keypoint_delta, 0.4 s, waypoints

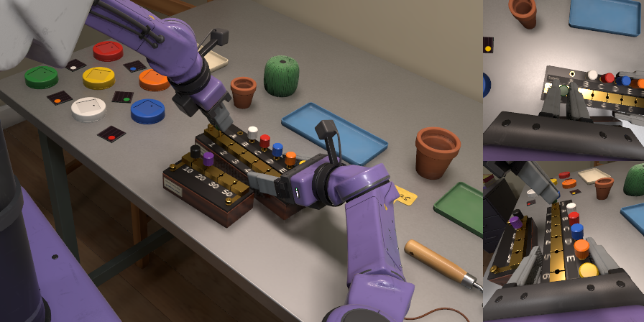R 91 686 847, -62 40 68, 74 0 67, 75. L -5 643 935, 38 86 34, 67 0 -74, 16. Camera 732, 3 62 78, 100 -5 0

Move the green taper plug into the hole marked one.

R500511502509502506494502493 L502522503488500511509500488
